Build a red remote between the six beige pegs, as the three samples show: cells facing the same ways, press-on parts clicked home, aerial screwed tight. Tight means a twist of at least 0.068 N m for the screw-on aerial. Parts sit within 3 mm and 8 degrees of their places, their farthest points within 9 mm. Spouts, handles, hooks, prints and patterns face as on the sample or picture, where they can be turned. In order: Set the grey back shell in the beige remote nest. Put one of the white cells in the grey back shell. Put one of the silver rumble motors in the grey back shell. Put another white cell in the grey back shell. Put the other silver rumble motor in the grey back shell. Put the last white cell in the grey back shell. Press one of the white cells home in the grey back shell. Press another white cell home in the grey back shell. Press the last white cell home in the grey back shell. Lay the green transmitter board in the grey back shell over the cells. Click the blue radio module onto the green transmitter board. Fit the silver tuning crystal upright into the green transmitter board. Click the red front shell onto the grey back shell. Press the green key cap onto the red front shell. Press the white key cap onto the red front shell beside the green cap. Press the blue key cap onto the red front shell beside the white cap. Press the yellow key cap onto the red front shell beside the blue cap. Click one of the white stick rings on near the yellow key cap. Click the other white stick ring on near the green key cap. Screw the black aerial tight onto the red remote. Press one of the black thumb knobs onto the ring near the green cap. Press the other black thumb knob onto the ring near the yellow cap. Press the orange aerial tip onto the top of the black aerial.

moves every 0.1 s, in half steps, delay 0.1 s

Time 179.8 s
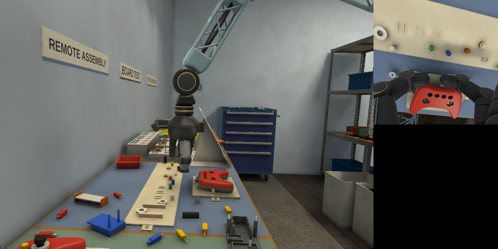C506 R498557443500600505489495599016t500478658i530623658m500517660r470623658e565393439

R473508494500494500500t500502500i500502498m500501500r500502498
R475510493m500502501
R479512492501498502500e488516499
R483512495501498502500i500503497r500503497
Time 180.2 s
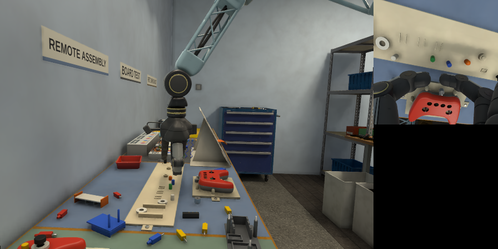C506 R491559441499600505486495599014t500480658i530622659m500517660r470622659e561397438

R486514498
R490516497500498500500
R494516498
R498512499
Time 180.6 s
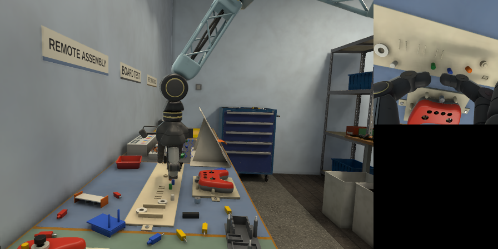C506 R489562440499600505485495599014t500480658i530622659m500517660r470622659e559400438

R500510500
hold
hold
hold
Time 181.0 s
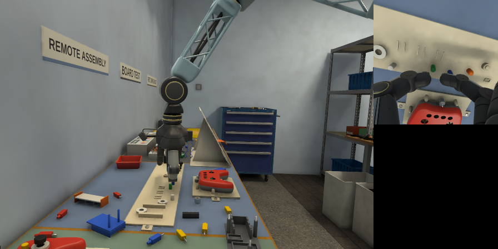C506 R489564441499600505485495599014t500480658i530622659m500517660r470622659e558401438

R499510496
R498518493
R497524495
R499520498
R500516500
